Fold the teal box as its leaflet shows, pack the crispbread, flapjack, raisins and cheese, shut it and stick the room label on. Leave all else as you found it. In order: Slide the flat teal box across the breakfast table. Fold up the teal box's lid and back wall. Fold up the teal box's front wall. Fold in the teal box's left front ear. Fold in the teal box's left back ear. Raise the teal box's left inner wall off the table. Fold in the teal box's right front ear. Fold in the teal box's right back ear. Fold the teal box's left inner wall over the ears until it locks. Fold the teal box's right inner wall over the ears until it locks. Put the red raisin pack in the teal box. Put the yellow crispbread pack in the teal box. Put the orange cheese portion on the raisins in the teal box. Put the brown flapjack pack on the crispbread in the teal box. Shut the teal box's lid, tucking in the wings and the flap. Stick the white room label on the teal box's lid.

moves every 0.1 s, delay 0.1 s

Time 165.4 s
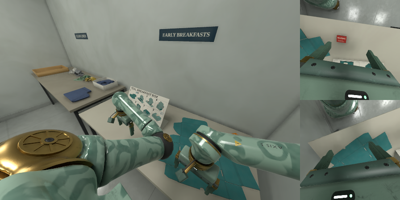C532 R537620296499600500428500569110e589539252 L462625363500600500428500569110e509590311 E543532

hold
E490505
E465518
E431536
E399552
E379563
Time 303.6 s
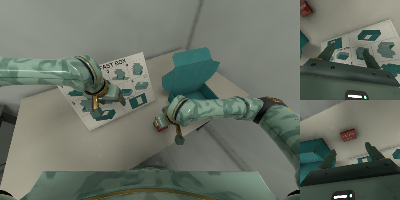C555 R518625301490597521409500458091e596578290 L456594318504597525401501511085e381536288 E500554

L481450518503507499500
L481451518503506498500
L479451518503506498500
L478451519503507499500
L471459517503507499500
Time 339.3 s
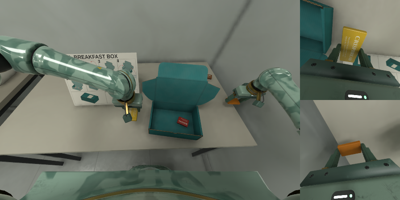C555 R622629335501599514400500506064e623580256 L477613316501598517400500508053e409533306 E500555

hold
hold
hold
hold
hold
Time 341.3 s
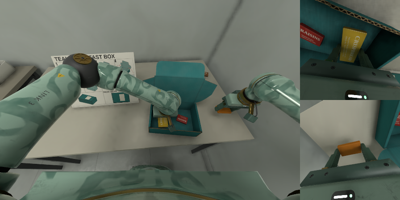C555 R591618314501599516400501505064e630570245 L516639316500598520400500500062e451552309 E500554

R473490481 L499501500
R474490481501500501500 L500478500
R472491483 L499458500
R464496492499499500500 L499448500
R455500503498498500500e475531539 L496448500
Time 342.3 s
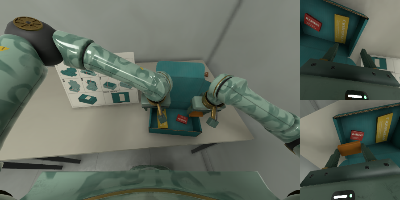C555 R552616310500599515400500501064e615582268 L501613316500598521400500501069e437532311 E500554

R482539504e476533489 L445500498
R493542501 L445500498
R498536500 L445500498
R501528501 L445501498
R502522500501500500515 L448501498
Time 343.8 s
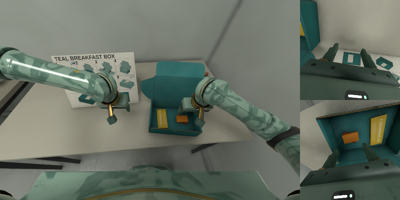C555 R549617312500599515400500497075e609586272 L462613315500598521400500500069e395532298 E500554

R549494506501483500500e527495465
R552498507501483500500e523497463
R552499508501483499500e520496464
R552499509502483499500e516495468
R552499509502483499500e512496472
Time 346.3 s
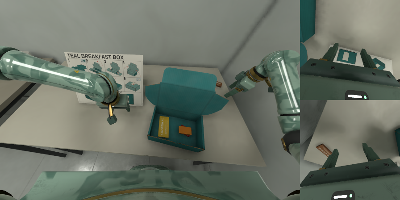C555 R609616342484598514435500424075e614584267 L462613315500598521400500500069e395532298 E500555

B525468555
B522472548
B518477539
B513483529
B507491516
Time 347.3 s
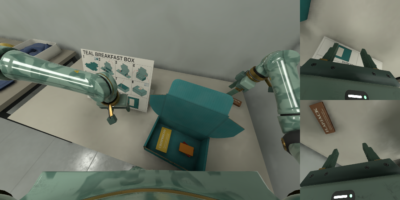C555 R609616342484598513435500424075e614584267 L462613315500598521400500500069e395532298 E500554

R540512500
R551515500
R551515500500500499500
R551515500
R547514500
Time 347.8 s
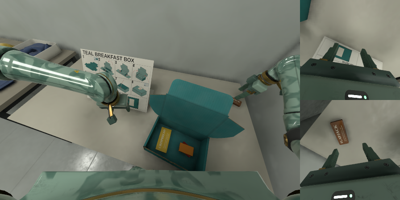C555 R633623342483598513435499424075e615581269 L462613315500598521400500500069e395532298 E500554

R530509500
R512503500
hold
hold
hold
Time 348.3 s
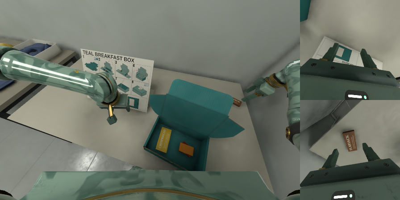C555 R640626342484598513435500424075e615578272 L462613315500598521400500500069e395532298 E500554

hold
hold
R500499501
hold
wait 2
R494516505
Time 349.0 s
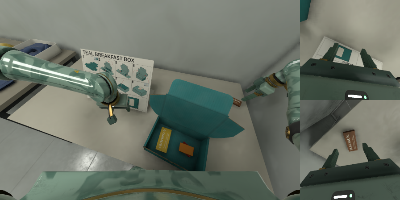C555 R641626342484598513435500424075e615578272 L462613315500598521400500500069e395532298 E500554

R489531509501500500500
R489534509
R493527505
R496522503
R498519502
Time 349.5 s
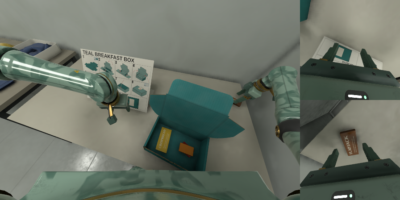C555 R637638345484598514435500424075e611581274 L462613315500598521400500500069e395532298 E500554

R499512501
hold
hold
R500499499500500499461
hold
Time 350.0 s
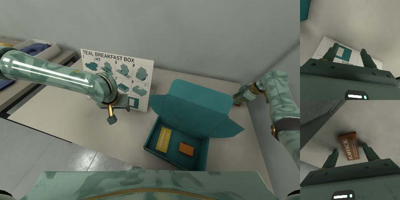C555 R636643346484598514435500424075e609582276 L462613315500598521400500500069e395532298 E500554

R500499500500500500500
hold
hold
hold
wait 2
R500482499499508500500
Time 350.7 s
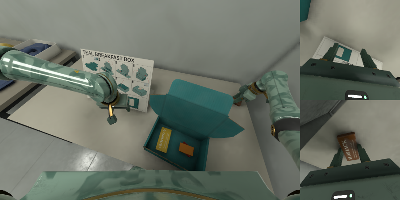C555 R636643346484598514435500424044e609582276 L462613315500598521400500500069e395532298 E500554

R498465498498516500500
R491459497498520500500
R481466496497520500500e501507491
R470475495497520500500
R462482495497520500500
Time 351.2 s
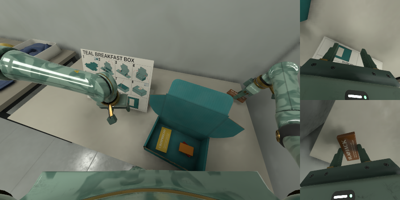C555 R632630345490598514418500443044e611584271 L462613315500598521400500500069e395532298 E500554

R457484494497520501500
R456484494497520501500
R456485494496520501500
R456485494496520501500
R457485494497520500500e499496506
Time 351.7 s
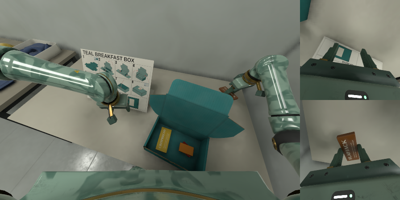C555 R612621343497599512403500475044e610588268 L462613315500598521400500500069e395532298 E500554

R459486494497519500500
R473491496498512501500
R489495498499505501500
hold
hold
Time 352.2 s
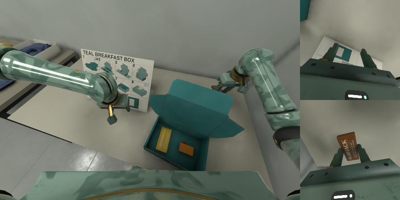C555 R596616341500600509400500500044e611585270 L462613315500598521400500500069e395532298 E500554

hold
hold
B497501497
B490505487
B478512472
R500498497 B467518457
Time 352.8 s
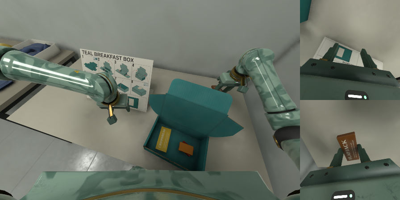C555 R596616341500600508400500500044e611585270 L462614315500598520400500500069e395532297 E500554

B458524444
B452528436
B447531430
B446532428
B448531430
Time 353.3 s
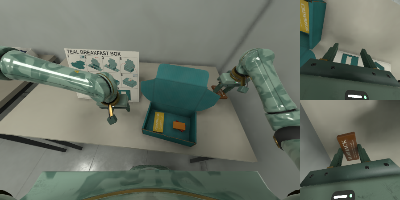C555 R597616341500600509400500500044e611585270 L462613315500598520400500500069e395532298 E500554

B452527437
B458523445
B467518458
B479512473
B490505488
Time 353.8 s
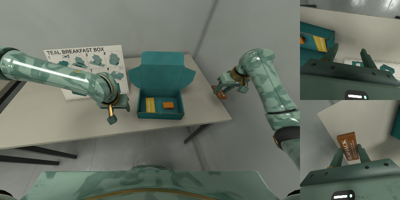C555 R597616342500600509400500500044e611585270 L462613316500598521400500500069e395532299 E500555

hold
hold
hold
hold
hold
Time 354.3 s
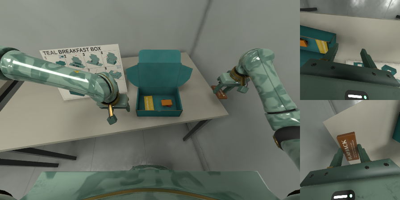C555 R596616341500600509400500500044e611585270 L462613315500598521400500500069e395532298 E500554

hold
hold
hold
hold
Le495517498
Le489534495
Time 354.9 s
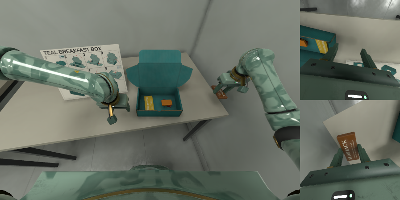C555 R597616341500600509400500500044e611585270 L462613315500598521400500500069e394534298 E500554

Le488542493
Le491542492
Le494541491
Le497541490
Le499540490
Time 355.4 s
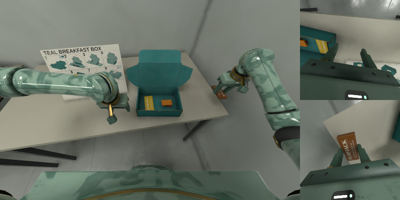C555 R597616341500600509400500500044e611585270 L462613315500598520400500500069e390555294 E500554

Le502539489
Le505539489
L500500500e507538488
Le510539487
Le512536487
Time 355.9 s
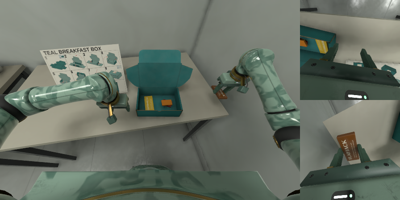C555 R597616341500600509400500500044e611585270 L462613315500598520400500500069e391571289 E500554

Le510526490
hold
hold
hold
Re504496499
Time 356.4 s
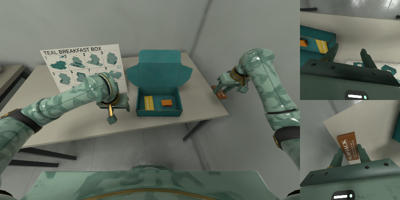C555 R597616341500600509400500500044e611585270 L462613315500598520400500500069e395582285 E500554

Re511488498
R500499500e516481498
R499499499e517478498
R499499499e515478498
Re510485498
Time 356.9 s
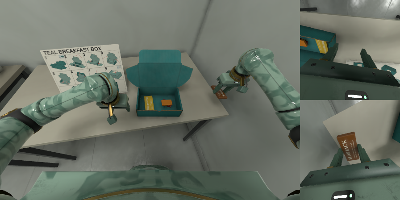C555 R596616341500600509400500501044e616578270 L462613315500598521400500500069e395581285 E500554

hold
hold
L499499500
hold
R498500499 L499499500501501500500
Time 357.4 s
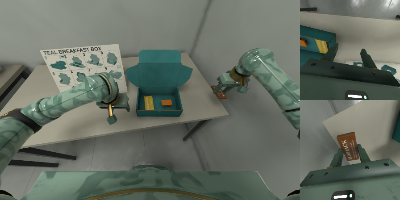C555 R597616341500600509400500501044e619575269 L462613315500598521400500500069e395581285 E500554

R480500499500499500500 L498493503503506498500
R459499498501498500500 L495485508505512495500
R445498498502498500500 L492480511507516493500e489509482
R443499497502499501500 L491480511507517492500
R444499497502499501500 L493480511507517492500
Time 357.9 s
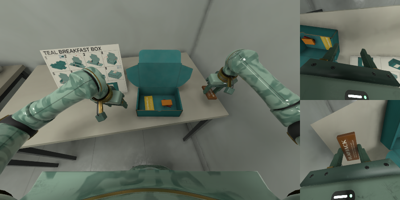C555 R580616341500599511400500499044e615576273 L460607319511596527402507518069e392583281 E500554

R445499497502498501500e476509519 L494480512508517493500
R443499498502498501500e473510521 L493480512508517493500
R443500498502499501500e471508522 L493481511508516493500
R444499498502499501500e469506522 L493481512507516493500
R445499498502498500500e467504520 L495481512507517493500
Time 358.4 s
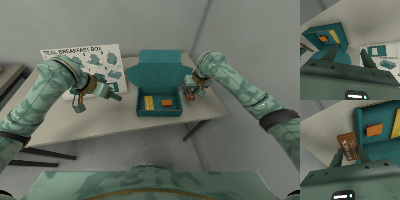C555 R548616340499599515400500496044e600581286 L456596325535588532415515550069e387586272 E500555

R444499497502498500500e464504520 L496480512508517493500
R444499497502499501500e463503519 L497481512508517493500
R445499497502499501500e461503517 L499482512507516493500
R445499498502499501500e458501515 L501481513507517492500
R444501498502498501500e456502512 L502481513508517492500
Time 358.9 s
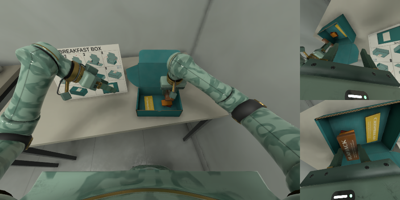C555 R519616340499598518400500494044e579582296 L455587332555578529437517576069e388588272 E500555

R446505498502498501500e456504508 L503482513508517493500
R459520499502499500500 L505483513507516493500
R474536500 L507482514507516493500e515501516
R488543500 L508482514508516493500
R496540500 L509483514508516493500
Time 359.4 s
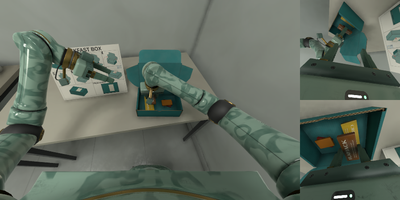C555 R500628339499598520400501492044e563588295 L457577339572567519465512593069e395588279 E500554

R501532500501500501500 L509483514507516493500
R502525500501500501515 L509483514507516492500
R502516500 L510484514507517492500
R501504499 L512486515507516493471
R501480499 L520487520506511495500e527488524
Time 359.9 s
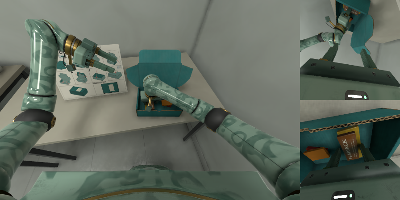C555 R500639339498598521400500492059e563593291 L462569347584555502495503600049e403583289 E500554

R501458499 L530487527503506497500e535486527
R504447499500499500500 L540489531e540484527
R508448498500498500500 L542492531e540483524
R516459498501493500500 L530495521
R523475497501486501500 L512498508
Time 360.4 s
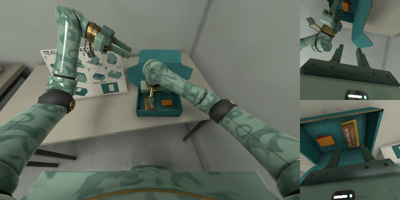C555 R502618339497598522401499490059e565586296 L479564360585552498502501600040e419576300 E500554

R529486497502482501500
R532490497502481502500 L499500499501499500500
R535491497502480502500e534505485
R535492497502480502500
R534492497503481501500
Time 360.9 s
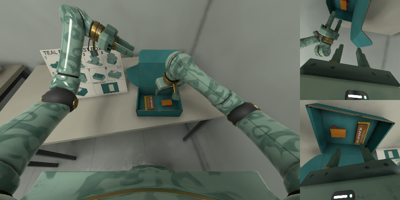C555 R519611338485596522411496455059e584586291 L480565361585553499501500600040e421576301 E500554

R534492497503482501500
R534491497502481501500
R533492497502481501500e525500483
R532491498502481501500e522500484
R531490498502481502500e520498486
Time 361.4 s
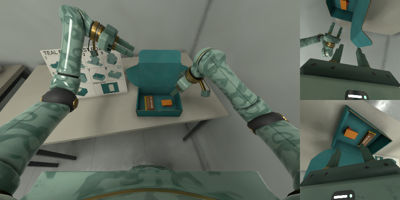C555 R535607336475595519429496430059e596586284 L480565361585553499501500600040e421576301 E500554

R531487500502481502500e519494489 L500499500
R530485502503481501500e517492492
R528483503502481501500e514489496
R526481505502481501500
R525479507502481502500
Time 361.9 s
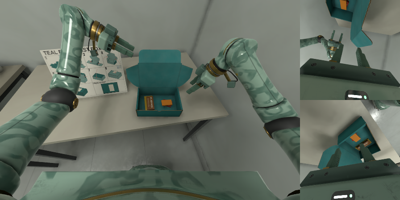C555 R550600337466593512457496410059e606583279 L480564361585553499501500600040e421575302 E500554

R525477508502481502500
R523476508502481502500
R521478509503482501481
R515480515502484501500
R508483524502487501500
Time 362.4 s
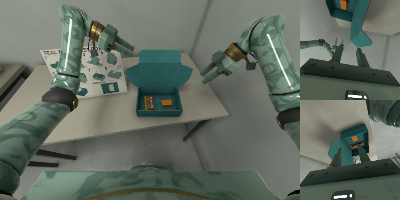C555 R563587343458591502492499400040e609571283 L480565361585553499501500600040e421575302 E500554

R495490536501492501500
R484496543
R484499532
R492500513501501499500
hold
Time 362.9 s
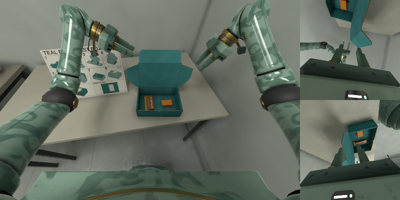C555 R559585358457590499500499400040e598566295 L480565361585553499501500600040e422575301 E500554

hold
hold
hold
hold
R499499498
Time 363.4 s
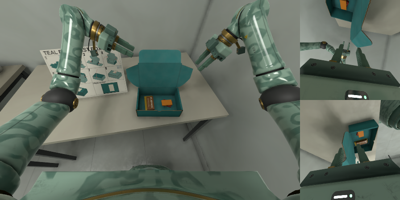C555 R559585358458591500499500400040e598566295 L480565361585553499501500600040e422575301 E500554

hold
hold
hold
R498504510494500500500
R495508519488500500500
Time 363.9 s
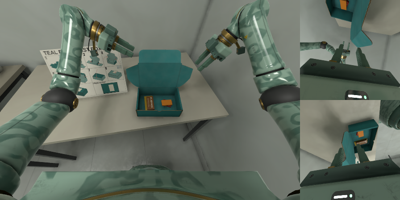C555 R559586359458591498499497400040e596565297 L480564361585553499501500600040e421575302 E500554

R492512520487500500500
R491515514490501499500
R491517505495501499500
R491519499
R491520496
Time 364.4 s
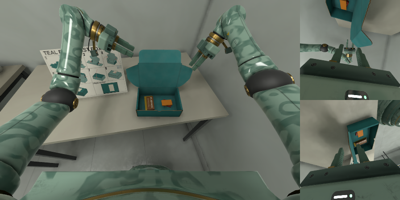C555 R554594365458589484499482402040e584561304 L480565361585553499501500600040e422575302 E500554

R491518496
R494511498
R497504499
hold
R500499499500500500460
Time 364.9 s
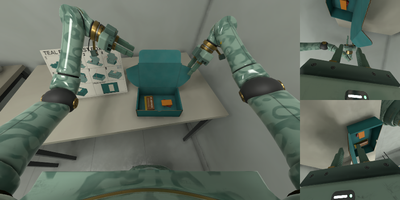C555 R552599364458589484499482402040e584565302 L480565361585553499501500600040e422575301 E500554

hold
hold
hold
hold
hold
R501500499501500500500 L500500499499500500500
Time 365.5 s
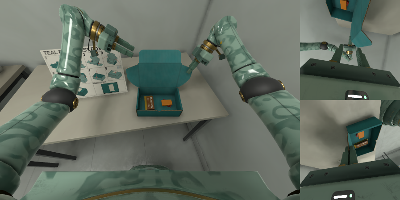C555 R552599364458589484499482402002e584565303 L480565361585553499501500600040e422575302 E500554

R501499493507500500500 L500500500493500501500
R501499487514500500500 L500501501487500502500
R501499483518500500500 L500501501485500502500
R500500482518500500500 L499501500484500502500
R499501482518500500500 L499501500484500502500
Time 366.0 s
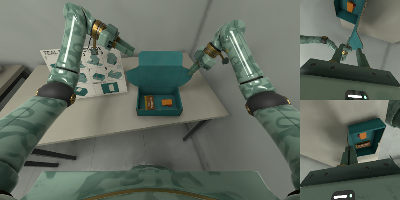C555 R552599358458591506498505400002e594577292 L480565361584554488501520598040e421569304 E500554

R499501483516500500500 L499501500484501502500
R500501488510499500500 L500501500484501501500
L499501501485500501500
L499501501490500501500
hold
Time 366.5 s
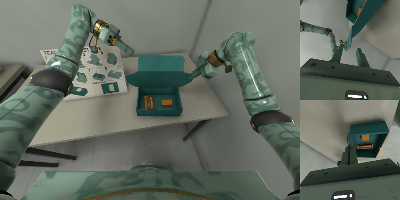C555 R552599354458589519499521402002e598584284 L479566362582551474501545589040e424560308 E500554

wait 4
R500499499
hold
hold
L515507497502500500500
L528514495503501500500
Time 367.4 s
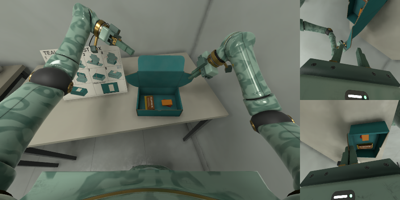C555 R552599354458589519499521402002e598584284 L480566362582551474501545589040e425561308 E500554

L529515494503501500500
L522511494
R500499499 L517510494
L515509494
L509505496
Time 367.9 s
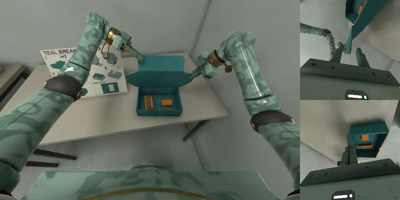C555 R552599353458589519499521402002e599584284 L493573359582552474502542591040e430568306 E500554

L503502499
hold
L500499499500500500460
hold
hold
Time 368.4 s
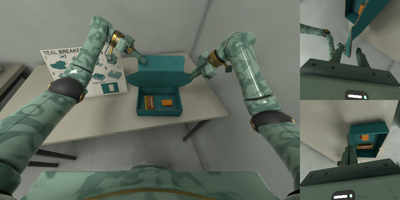C555 R552599353459589519499521402002e598584284 L494574359582552474502542591023e430568306 E500554

hold
hold
hold
R500499501500500502500 L499502500505499501500
R500498502500501502500 L499502499509498501500
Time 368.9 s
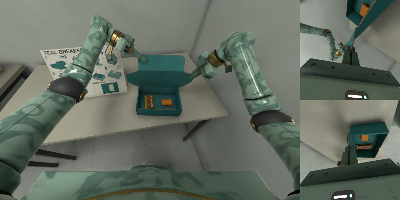C555 R552599354459589519499521402002e598584284 L494574358582551473503543590002e430568306 E500554

L498502499511498501500
R500498500 L498503499511498500500e497516493
L498503499512499500500
L498503498512498500500
R500498501499499502500 L498503498512498500500
